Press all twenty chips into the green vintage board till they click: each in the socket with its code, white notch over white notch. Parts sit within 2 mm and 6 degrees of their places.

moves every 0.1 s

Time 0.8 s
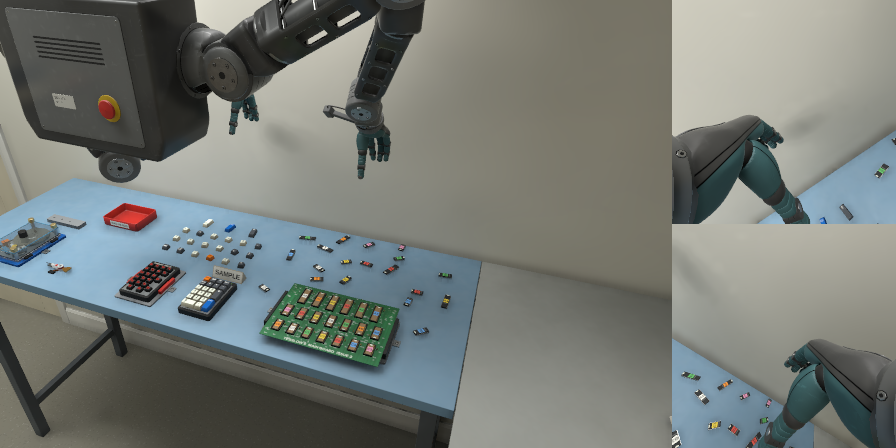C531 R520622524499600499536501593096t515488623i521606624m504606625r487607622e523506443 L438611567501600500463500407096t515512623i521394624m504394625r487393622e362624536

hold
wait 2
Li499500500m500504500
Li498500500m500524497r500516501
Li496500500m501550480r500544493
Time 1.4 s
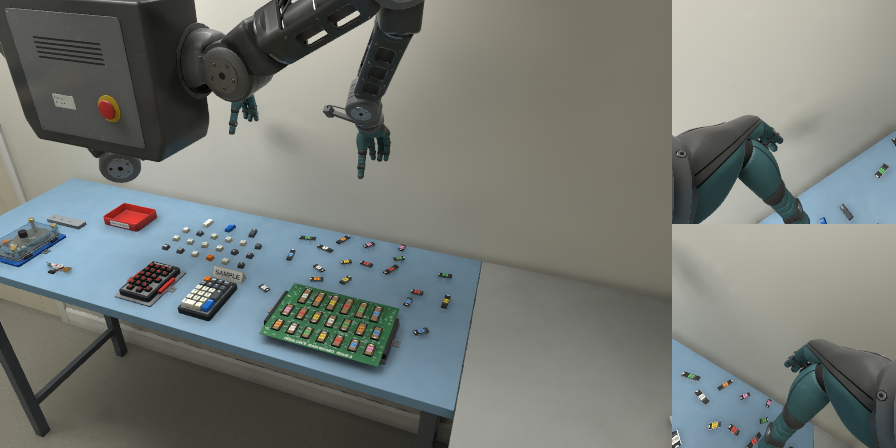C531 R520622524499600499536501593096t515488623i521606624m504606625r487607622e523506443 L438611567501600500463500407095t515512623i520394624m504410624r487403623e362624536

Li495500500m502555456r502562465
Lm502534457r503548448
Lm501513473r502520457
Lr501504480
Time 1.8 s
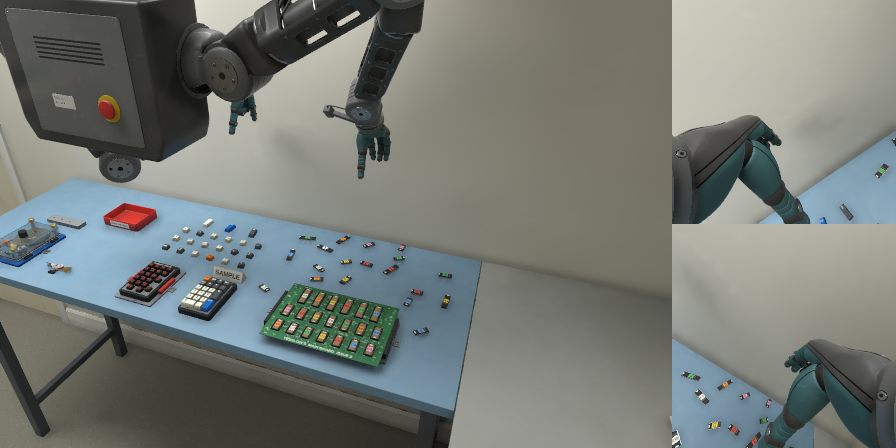C531 R521622524499600499536501593096t515488623i521606624m504606625r487607622e523506443 L438611567501600500463500407071t515512623i515396624m506456579r490460572e362624536

Lm500501495r500501493
L499500500t500497501i500503501r500500496
R500500500500498500500 L492503501500503500500t500488501i500512501
R499500500500495500500 L483508503500507500500t500489501i500512501
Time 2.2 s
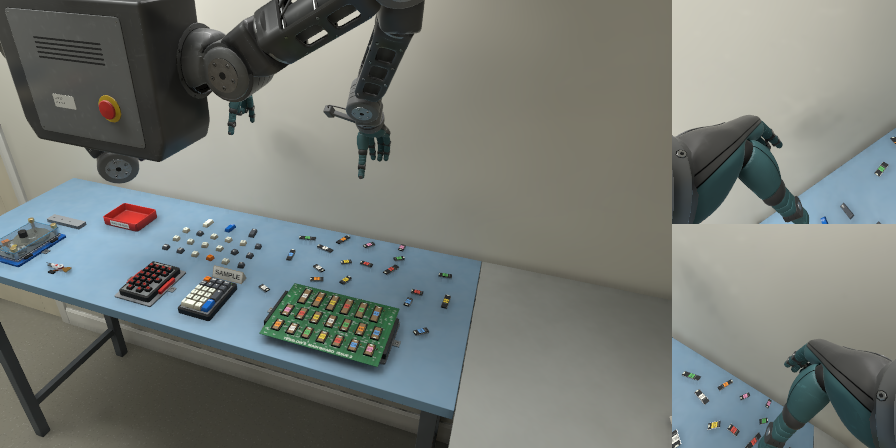C531 R521622524499600500535501594096t515488623i521606624m504606625r487607622e523506443 L435612567501600500461500408059t515505625i515405626m506456575r490460567e360625536

R498500500500492500500 L468516506500513500500t500488500i500511497
R498500501500488500500 L455522508500519500500t500491496i500510489
R497500501500486500500 L446524508500522500500t500489489i501512482
R497500501500485500500 L445524509500522500500t501488483i501510485
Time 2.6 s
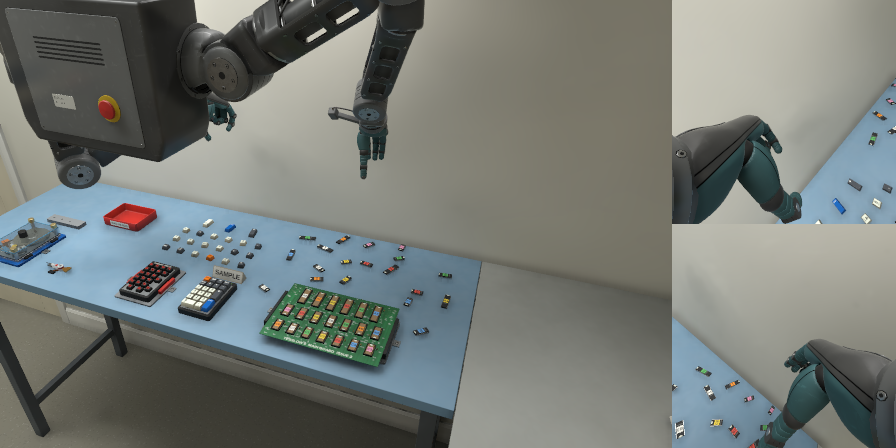C531 R520622525500600500518500598096t515488623i521606624m504606625r487607622e522505443 L416621571501600500437500422037t516490618i516421612m506456575r490460567e335627532

R498500501500485500500 L446525509500522500500t501490486i501509492
R498500501500486500500 L447525509500522501500t501488492i501508499
R498500501500486500500 L446525509500522501500t500490497i500505500
R497500501500486500500 L446525509500523500500t500498499i500501500
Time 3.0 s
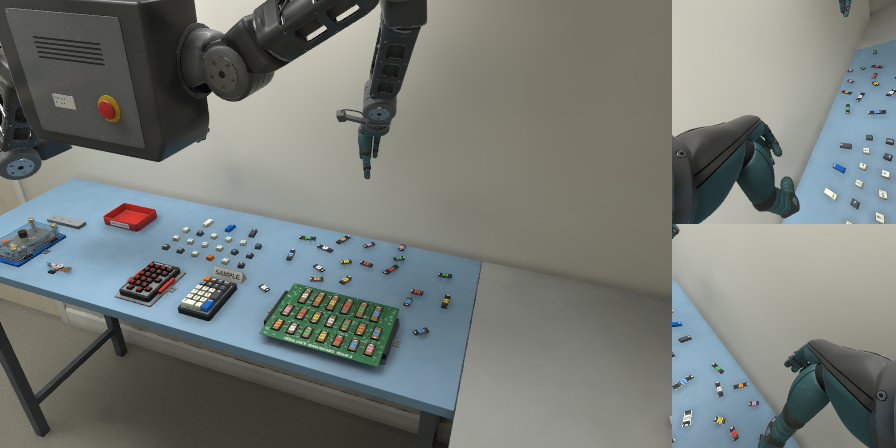C531 R519622525500600500496500600096t515488623i521606624m504606625r487607622e522504445 L393631574500600500415500447019t517477607i517429608m506456575r490460567e301618526

R497500501500486500500 L446525509499523500500t500493498i501507497m500500498r500500498
R497500501500486500500 L447525509499522500500t501500500i500502500m500500499r500500499e448454487
R499500501500485499500 L447525510500522500500t500498500e460458487
R499500501500485499500 L447525509500522500500m500500501r500500501e470463490
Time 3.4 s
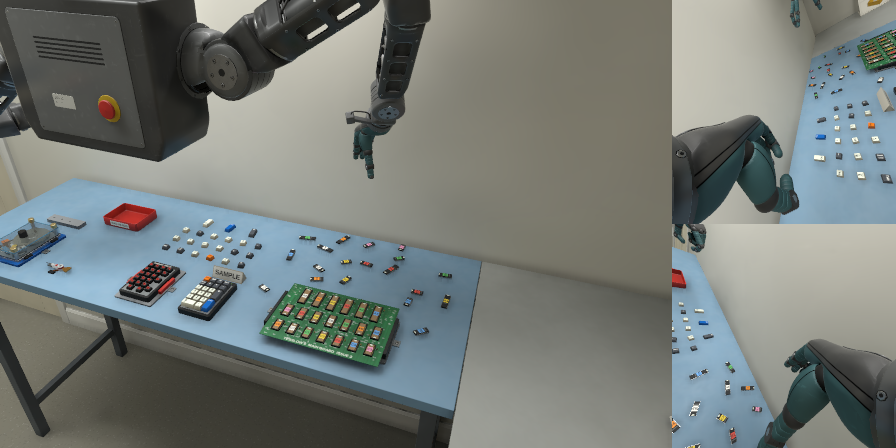C531 R518622525500600500475500597096t515488623i521606624m504606625r487607622e522503447 L370642578500600500403500477016t517475606i517432608m506456573r490460565e278599520

R498500501500486500500 L447524509500522500500e478470494
R498500501500486500500 L448524509500522500500e486478496
R498500501500488500500 L454522508500520500500
R498500501500490500500 L463517507500516500500
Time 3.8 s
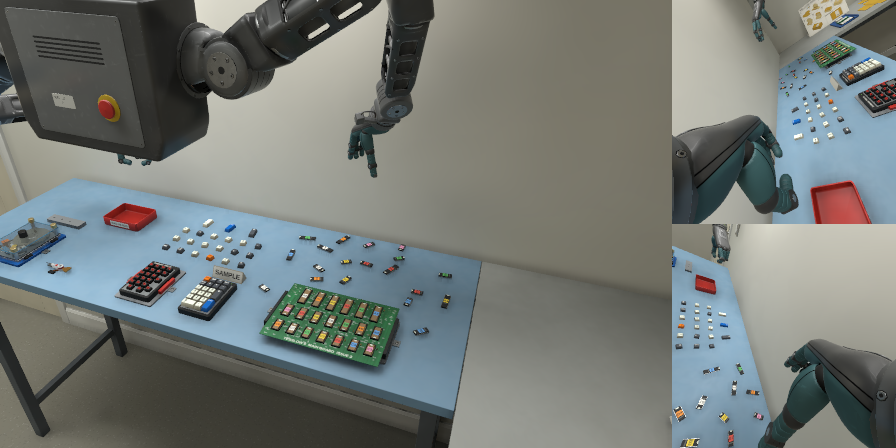C531 R517622526500600500457500590096t515488623i521606624m504606625r487607622e523503450 L350652582500600500400500506016t517475606i517431608m506456574r490460566e271589518

R499501500500493500500 L475512504500511500500
R500500500500496500500 L485507502500507501500
hold
L499501501
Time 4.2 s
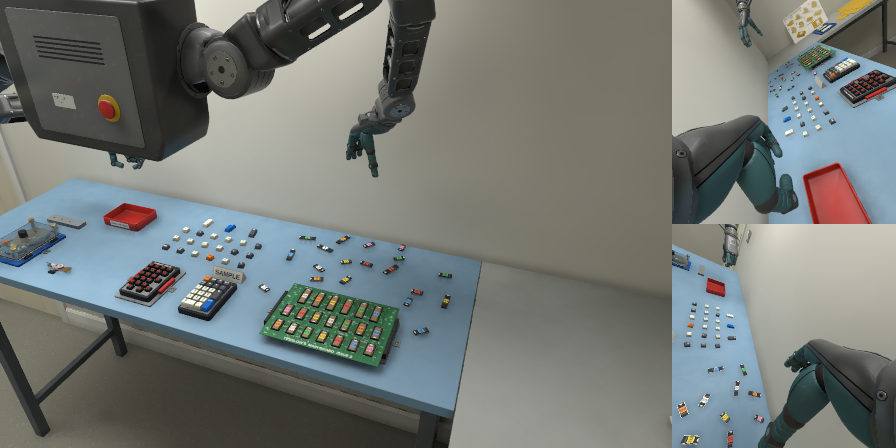C531 R517622526500600500452500588096t515488623i521606624m504606625r487607622e524504451 L344654582500600500401500515016t517475606i517431608m506456574r490460566e271587518

hold
hold
hold
B500498500
B500492501
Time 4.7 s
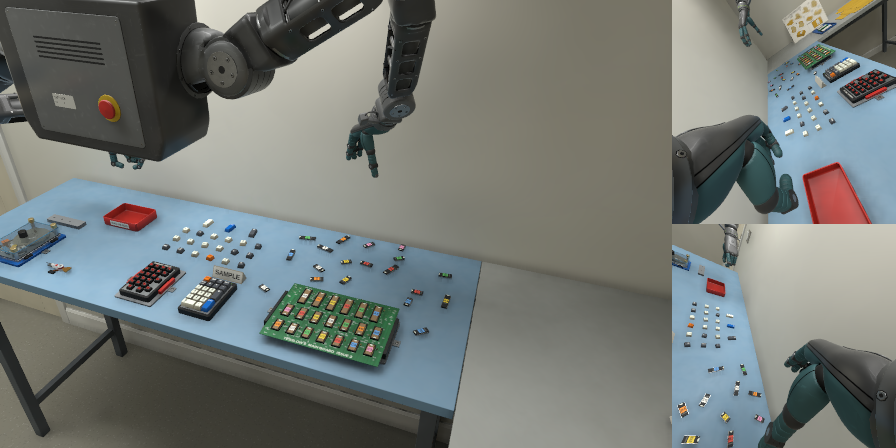C531 R517622526500600500452500588096t515488623i521606624m504606625r487607622e524504451 L344654582500600500401500515016t517475606i517431608m506456574r490460566e271587518

B500485502
R501499500 L501500499 B501478503
B501472503
L501500500 B501466504
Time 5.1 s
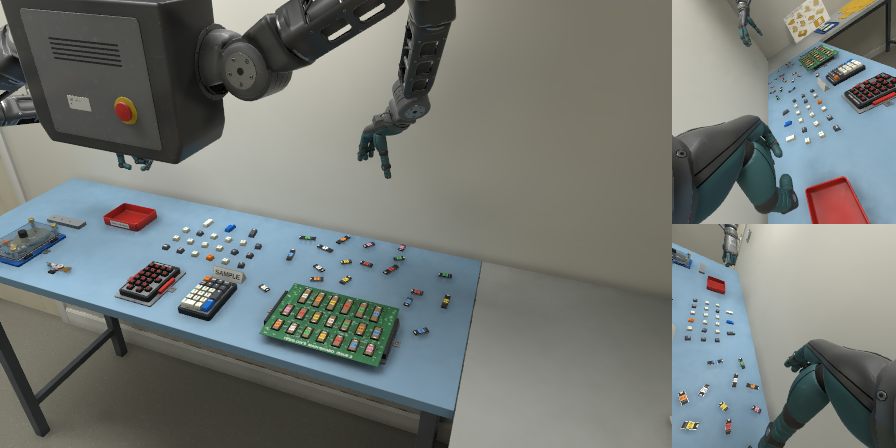C531 R526622524500600500452500587096t515488623i521606624m504606625r487607622e532504449 L353654579500600500401500514016t517475606i517431608m506456574r490460566e279587515

B501460505
B501454506
B500448507
B500444507
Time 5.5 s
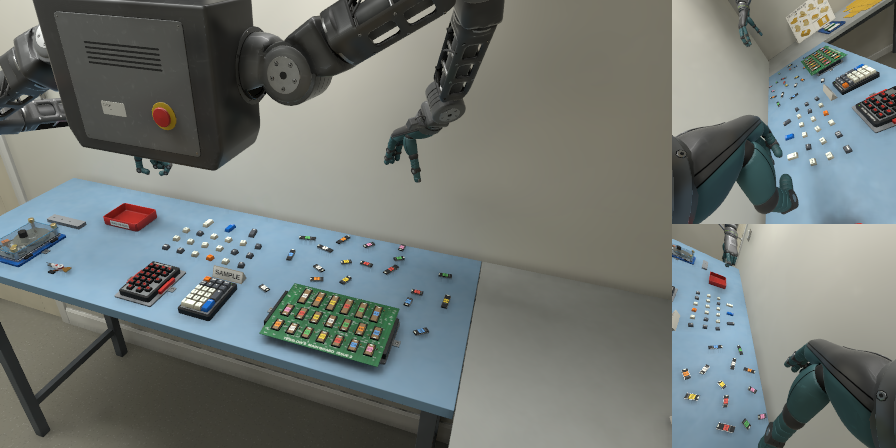C531 R544622519500600500450500587096t515488623i521606624m504606625r487607622e550504445 L370654570500600500401500512016t517475606i517431608m506456574r490460566e296587506

B501440507
B500436508
B499433509
B499430509
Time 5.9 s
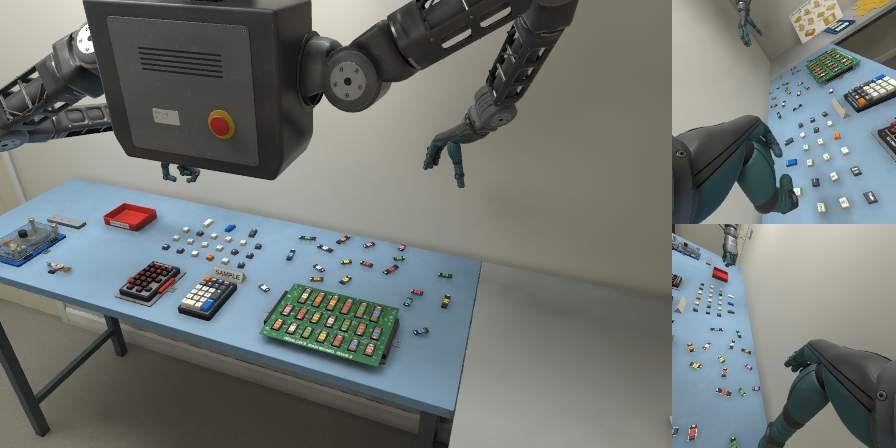C531 R572622511500600500448500585096t515488623i521606624m504606625r487607622e583504437 L397654558500600500400500509016t517475606i517431608m506456574r490460566e327587490

B499428509
B498426509
B498425509
B497425509
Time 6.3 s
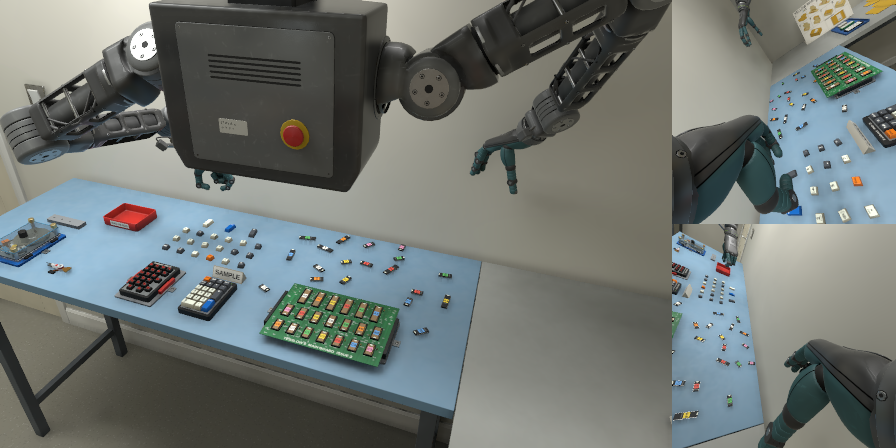C531 R601622504500600500445500584096t515488623i521606624m504606625r487607622e614504430 L424654546500600500400500507016t517475606i517431608m506456574r490460566e356587476

B496426509
B496426509
B496428509
B495430509
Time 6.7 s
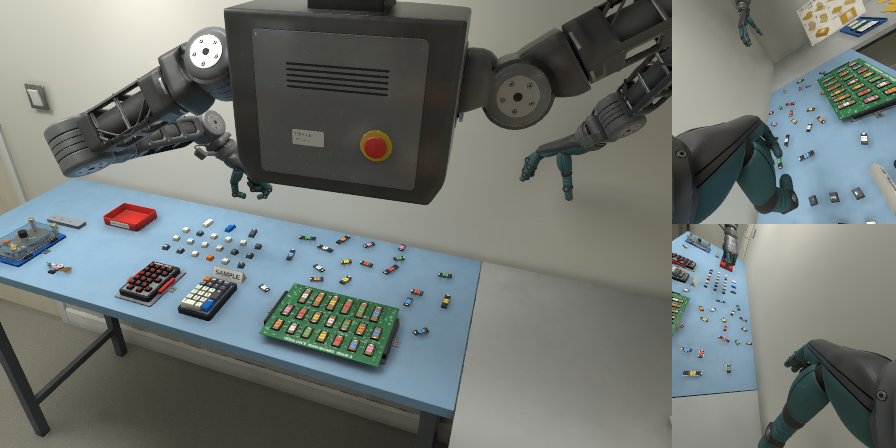C531 R625622497500600500443500582096t515488623i521606624m504606625r487607622e636504425 L448654535500600500400500504016t517475606i517431608m506456574r490460566e378587466

B495433509
B495436508
B495441507
B495445507
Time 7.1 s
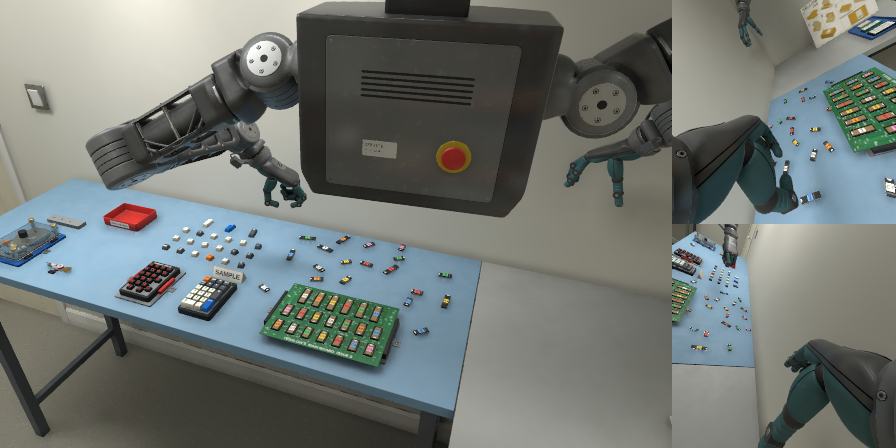C531 R649622491500600500442500581096t515488623i521606624m504606625r487607622e662504418 L470655525500600500400500502016t517475606i517431608m506456574r490460566e403587453

B495450507
B495455506
B496460505
B497466504
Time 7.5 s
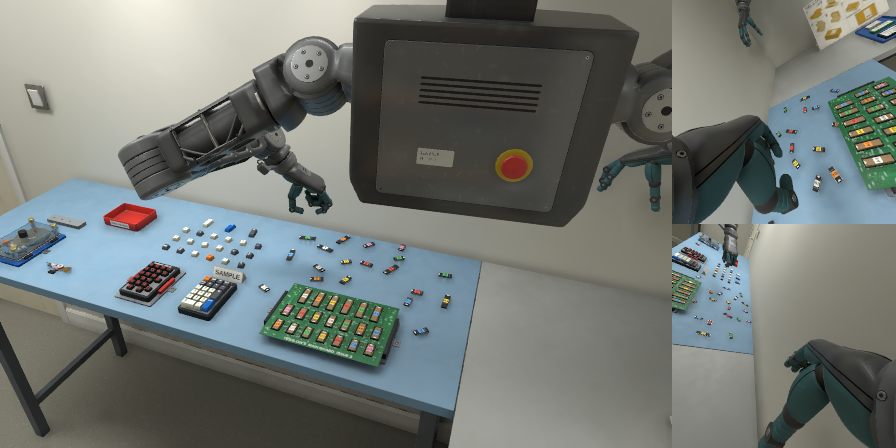C531 R665622487500600500440500580096t515488623i521606624m504606625r487607622e681504414 L486655517500600500400500500016t517475606i517431608m506456574r490460566e421587444

B497473503
B497479502
B498486502
B499492501
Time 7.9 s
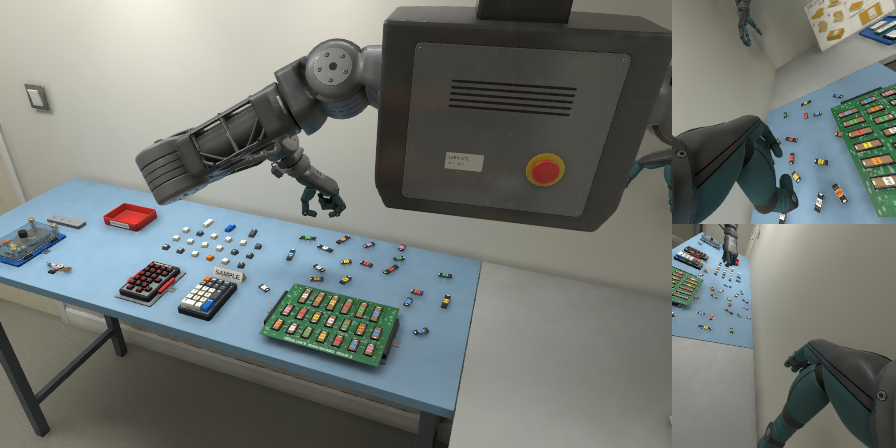C531 R672622484500600500440500580096t515488623i521606624m504606625r487607622e690504412 L493655514500600500400500499016t517475606i517431608m506456574r490460566e430587440

hold
hold
hold
L499509501500495500500
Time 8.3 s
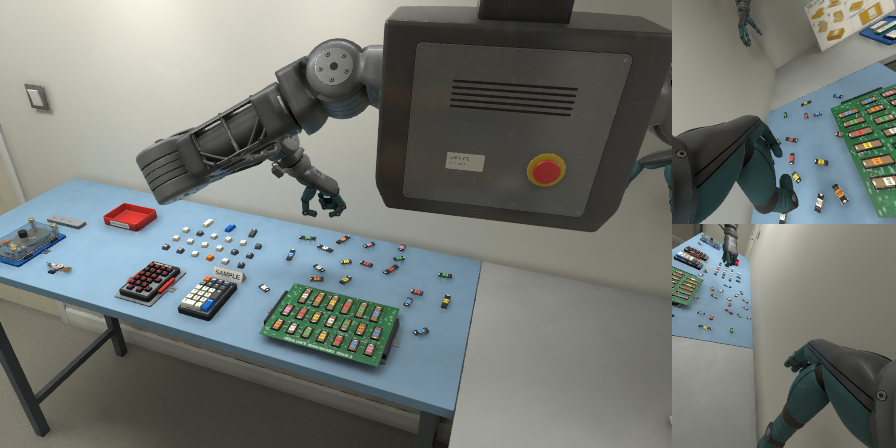C531 R672622485500600500440500580096t515488623i521606624m504606625r487607622e691504411 L493655514500600500400500499016t517475606i517431608m506456574r490460566e430587440

L499520502500488499500
L498535504500480499500
L497546506500473500500
L497553507500469500500
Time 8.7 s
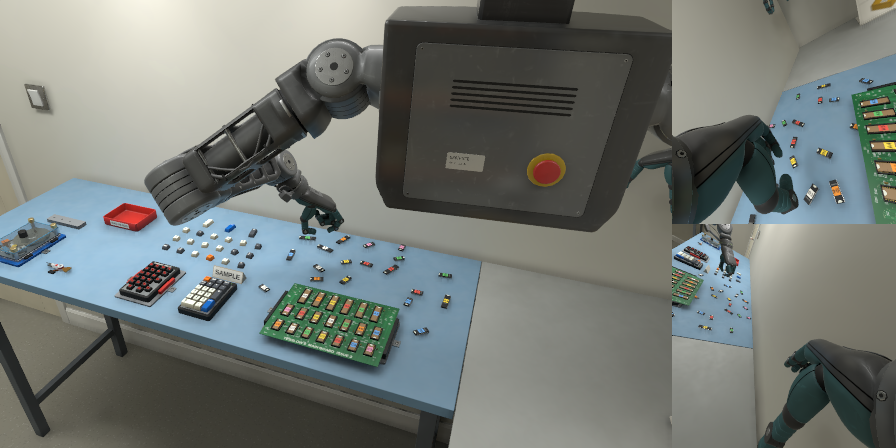C531 R672622484500600500440500580096t515488623i521606624m504606625r487607622e691504412 L492671516500600499405500467016t517475606i517431608m506456574r490460566e435594434

L497552506501470500500
L497544505501474500500
L497535504501479500500
L498523503500486501500
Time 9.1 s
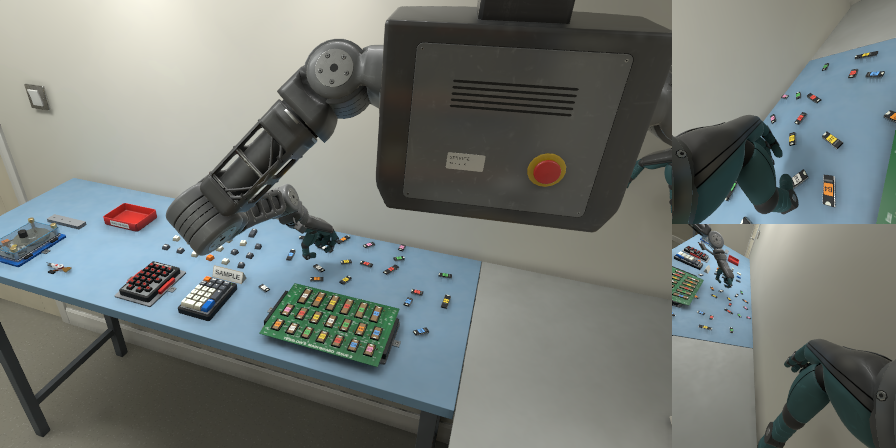C531 R672622484500600500440500580096t515488623i521606624m504606625r487607622e691504412 L491688518501600500423500437016t517475606i517431608m506456574r490460566e445604428

L499512502500493501500
L499504502
L500501500501499500500
hold
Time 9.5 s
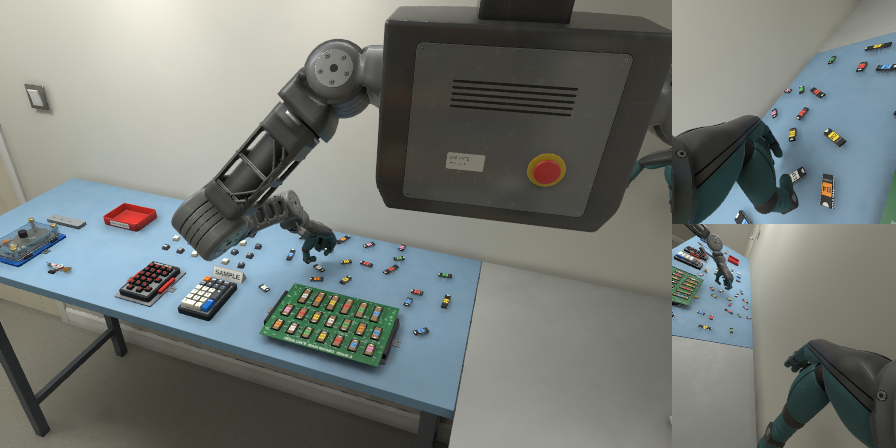C531 R672622484500600500440500580096t515488623i521606624m504606625r487607622e691504412 L491690519500600500425500433016t517475606i517431608m506456574r490460566e447606426

hold
hold
L499510500t500499500
L499519500t500498499i500503499m500500499r500500499
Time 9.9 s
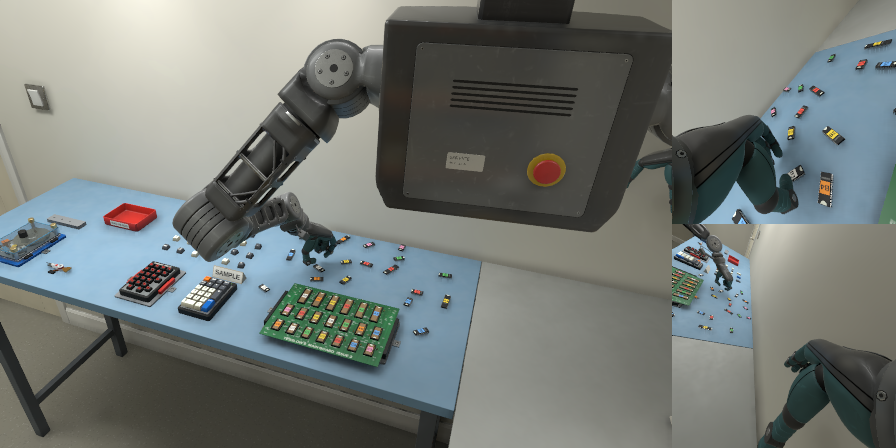C531 R672622484500600500440500580096t515488623i521606624m504606625r487607622e691504412 L491694518500600500425500434015t517474606i517432608m506456574r490460566e448607427

L500521500t500498500i500502500m500500501r500501500
L500516500i500502499m500500499r500500499
L500511500t500500501i500500501m500500501r500500501
L500507500t500498499i500502499m500500499r500500499
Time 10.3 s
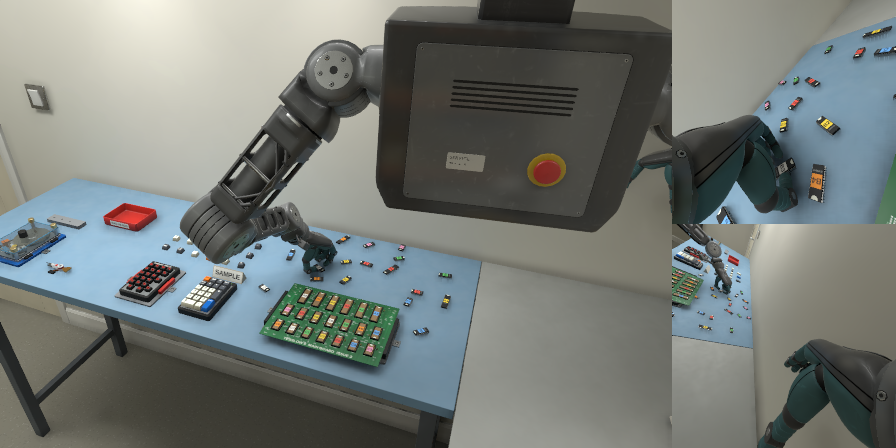C531 R672622484500600500440500580096t515488623i521606624m504606625r487607622e691504412 L491699519500600500425500434013t517473606i517433608m506456574r490460566e450609428

Lt501495498i501505498m500500497r500500497
L500502500t501500500i500501500m500500501r501500500
Li500499501m500500502r500500501
Lm500500502r500500502
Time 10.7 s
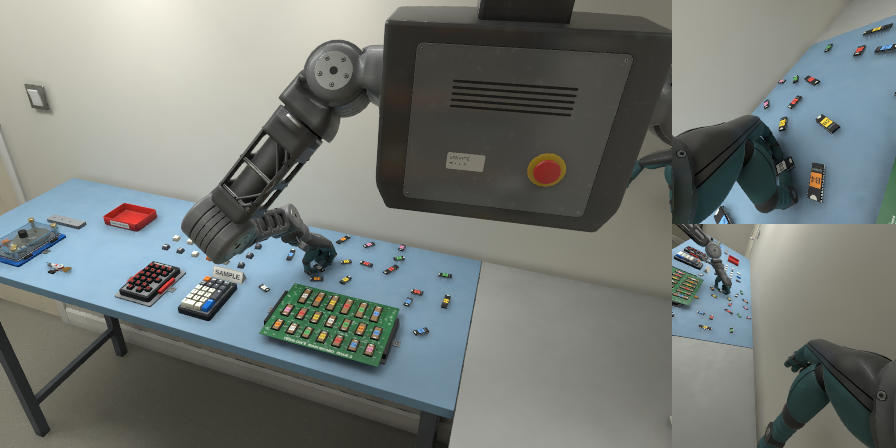C531 R672622484500600500440500580096t515488623i521606624m504606625r487607622e691504412 L491700519500600500425500434012t518472606i518434607m506457574r490460566e450609429

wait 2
Lt500495500i500504500
hold
Li501505500
Lt500498500i501505500
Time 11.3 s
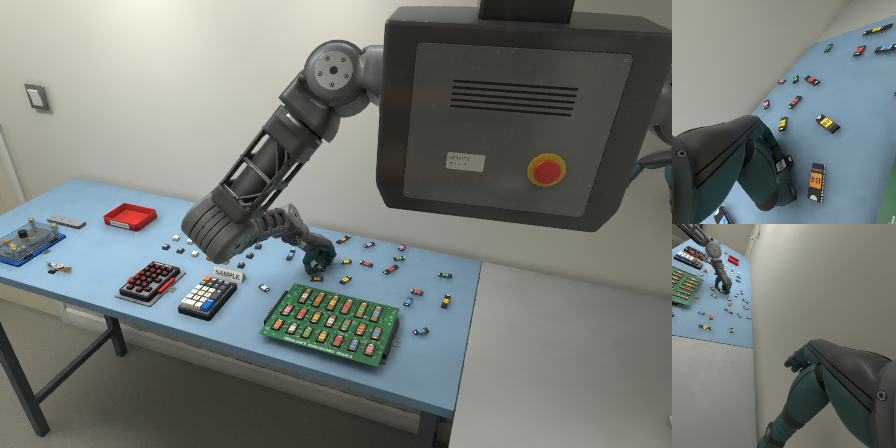C531 R672622484500600500440500580096t515488623i521606624m504606625r487607622e691504412 L491700519500600500425500434006t518468606i518438607m506457574r490460566e450609429

hold
Lt500503500i499500500
Lt500500499i500501499m500500499r500500499
Lm500500497r500500497
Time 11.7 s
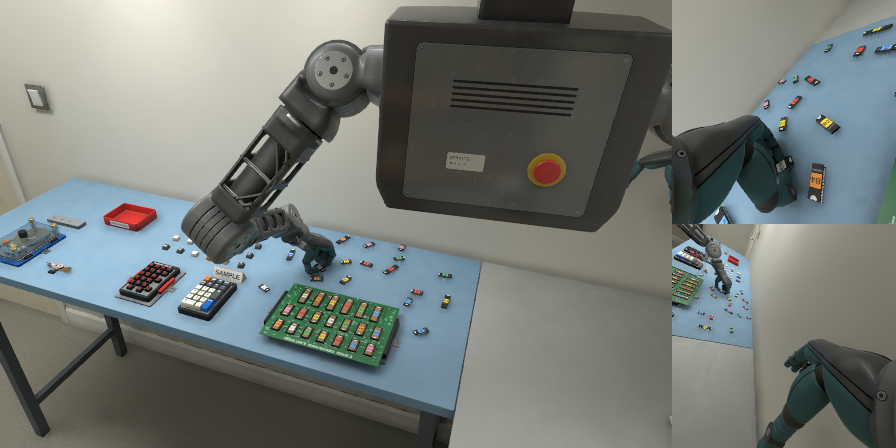C531 R672622484500600500440500580096t515488623i521606624m504606625r487607622e691504412 L491700519500600500425500434006t518469606i518439607m506457574r490460566e450609429

L500497500t500497499i500503499
L500490500i500503499m500500497r500500497
L501482495499502501500m500500497r500500497
L502474487497507503500t500498499i500503499m500500497e488487493
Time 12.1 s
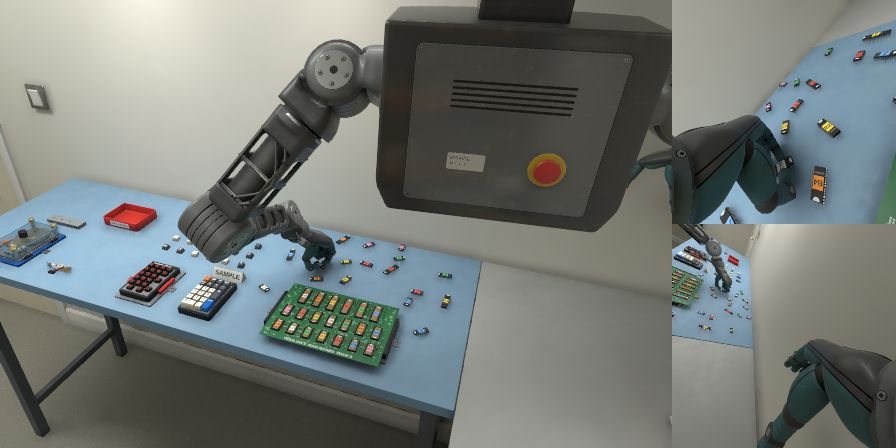C531 R672622484500600500440500580096t515488623i521606624m504606625r487607622e691504412 L491696518500600500425500434004t518468606i518440607m506457570r490460562e448608428

L505473474496514506500t500498499m500500497r500499498
L508478460495522508500i501504499r500499498
L509486450495527507500m500499498
L509494447497528506500
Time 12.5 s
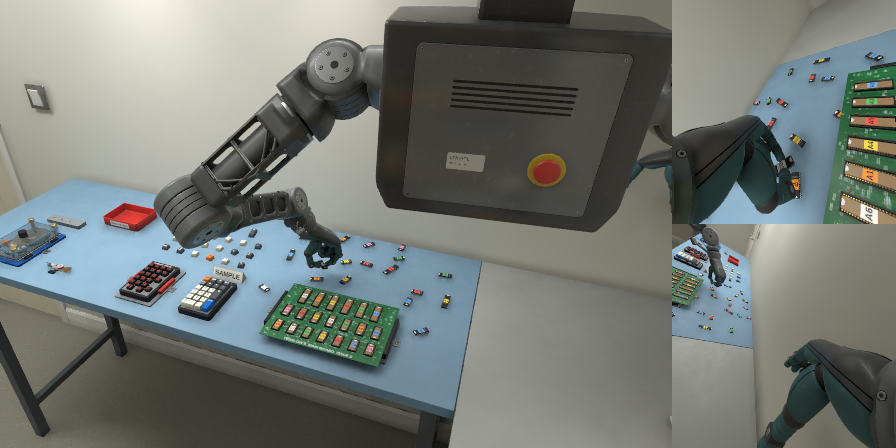C531 R672622484500600500440500580096t515488623i521606624m504606625r487607622e691504411 L494686502489599495410488459004t518467606i518440608m506456567r490459559e440598425

L509499446498528503500
L509501446499528500500
L508502447500528497500e487477499
L507505447499528494500e489481501
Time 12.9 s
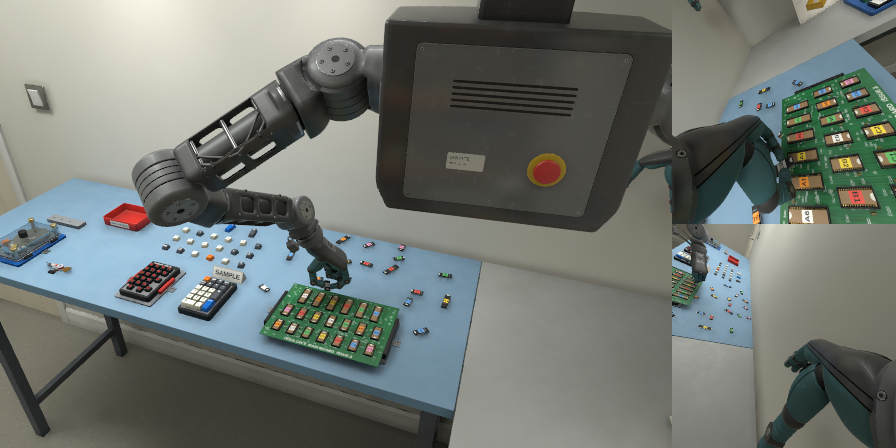C531 R672622484500600500440500580096t515488623i521606624m504606625r487607622e691504412 L497686480486599500401486498004t518467606i519440608m506456566r490459559e433587424

L506507451498526492500
L505508461498522492500
L504507472498515493500
L502505483498509495500
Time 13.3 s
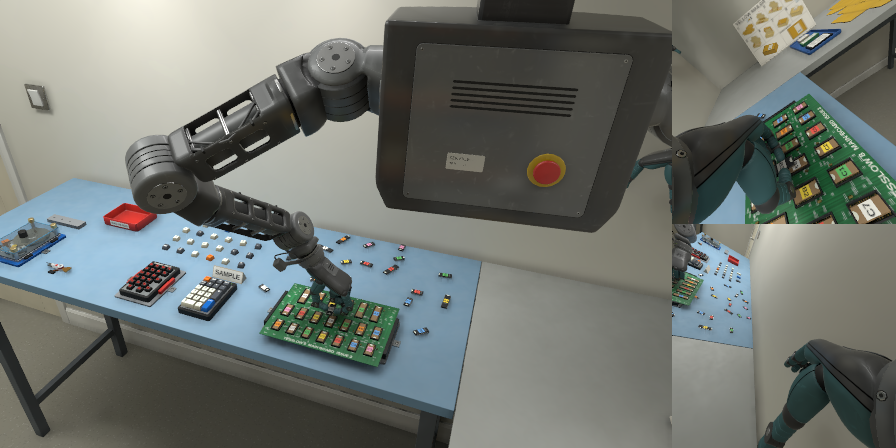C531 R672622484500600500440500580096t515488623i521606624m504606625r487607622e691504411 L500689463498600501405497530004t518467606i519440608m506456566r490459559e430583426

L501503492499505497500
hold
hold
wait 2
L500500500
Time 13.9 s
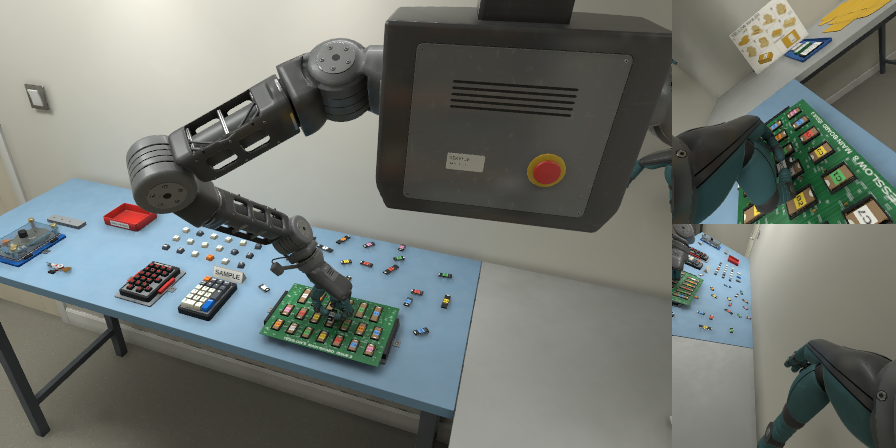C531 R672622484500600500440500580096t515488623i521606624m504606625r487607622e691504411 L501690460500600500406500534004t518467606i519440608m506456566r490459559e430583426

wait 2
L499503500500499500500
L498506500500498500500
L499507500
L499506500
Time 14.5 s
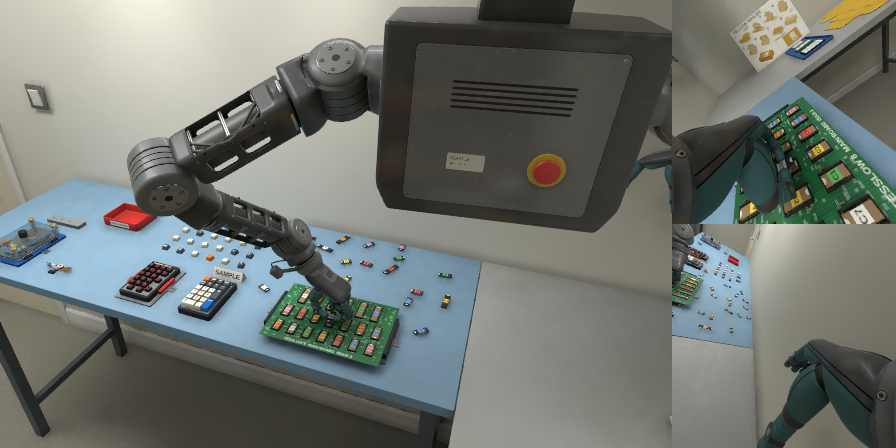C531 R672622484500600500440500580096t515488623i521606624m504606625r487607622e691504411 L500692460500600500405500532004t518467606i519440608m506456566r490459559e431584426

L499504500
L500503500
hold
hold
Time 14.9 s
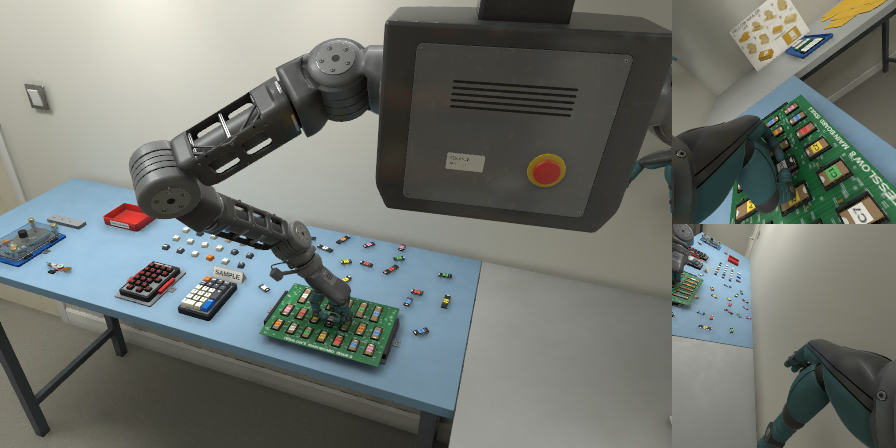C531 R672622484500600500440500580096t515488623i521606624m504606625r487607622e691504411 L500693461500600500405500532004t518467606i519441608m506456566r490459559e431585426

Lt500499499i500503498
L500500500t500499500i500501500
Lt500501500i500499500
Lt500503500i500497500
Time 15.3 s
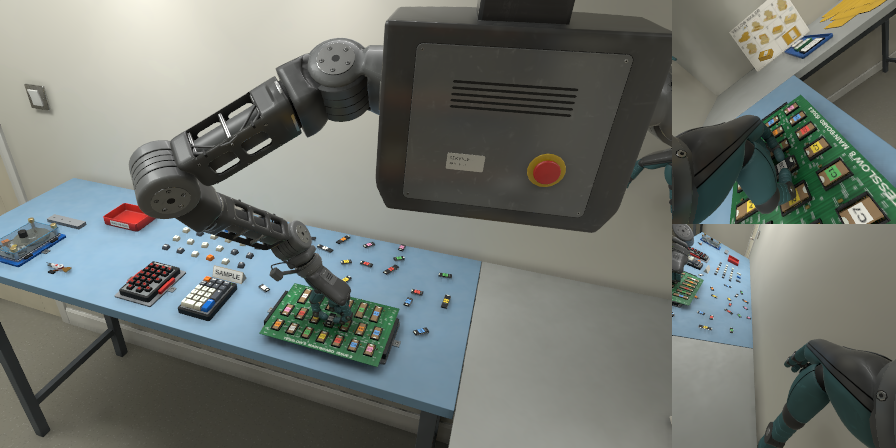C531 R672622484500600500440500580096t515488623i521606624m504606625r487607622e691504411 L500693461500600500405500532005t518468607i518440608m506456566r490459559e431585426

Lt500504501i500496500
Lt500503500
Lt500501500i500497500m500501503r500501502
Li499498500m500501505r500501505
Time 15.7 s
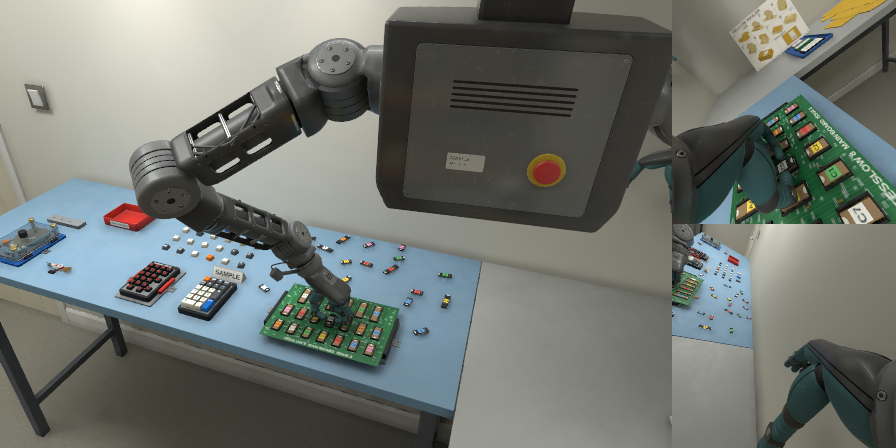C531 R672622484500600500440500580096t515488623i521606624m504606625r487607622e691504411 L500693461500600500405500532010t518471607i518436608m506456567r490459559e431585426

L500499500i499499500m500500506r500501505
L500494500m500500505r500500504
L500490500
L500493500r500500502
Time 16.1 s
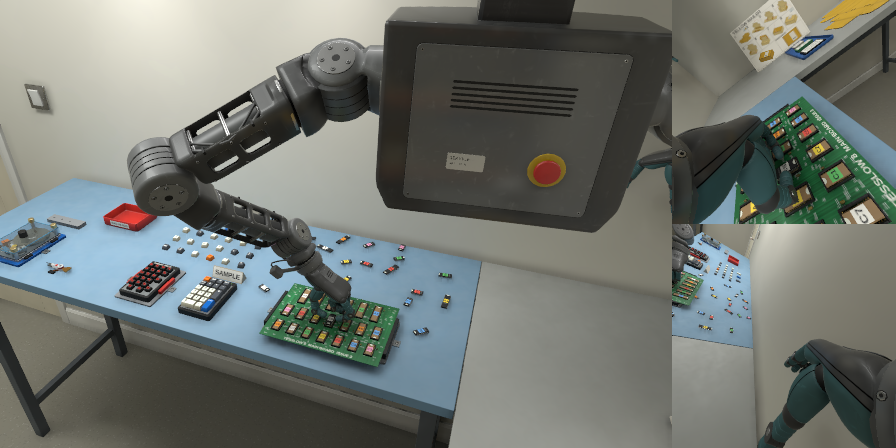C531 R672622484500600500440500580096t515488623i521606624m504606625r487607622e691504411 L500691461500600500405500532010t518471607i518435608m506457573r490460565e430583426

Lm500500501
L501500500
hold
Lt500495500i501505500
L499500500
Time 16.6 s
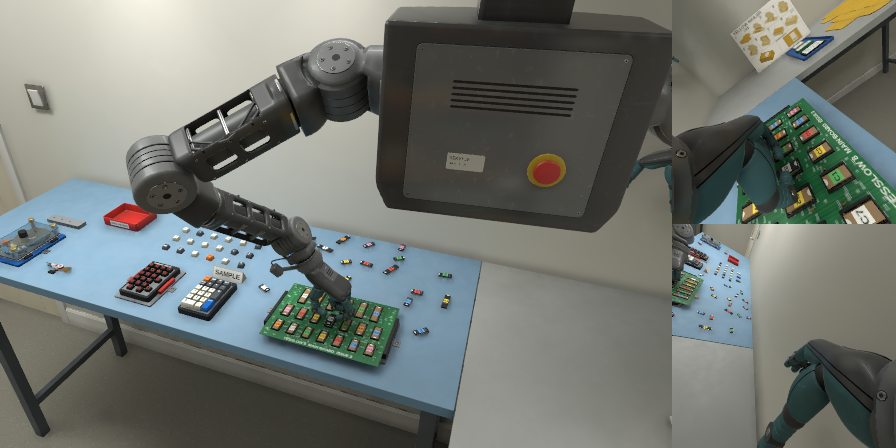C531 R672622484500600500440500580096t515488623i521606624m504606625r487607622e691504411 L500691461500600500405500532009t518470607i518436608m506457574r490460566e430583426

Li501505500
Li500505500
Lt499499500i500505500
Lt499498500
